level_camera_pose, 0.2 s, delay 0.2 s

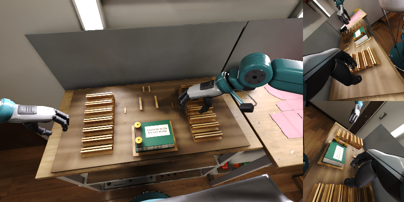R 153 419 291, 0 100 0, -95 0 30, 44, tips 15 17 124, 24 76 125, 6 77 125. L -331 439 217, 0 100 0, -89 0 -46, 33, tips 15 -23 124, 24 -71 125, 7 -70 126. Base. Head -12 52. Camera 1383, 0 79 62, 100 0 0
R538605323500600500405500530044t500500500i500500500m500500500 L417610304500600500411500454033t500500500i500500500m500500500 B500500500 E500500

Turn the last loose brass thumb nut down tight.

done
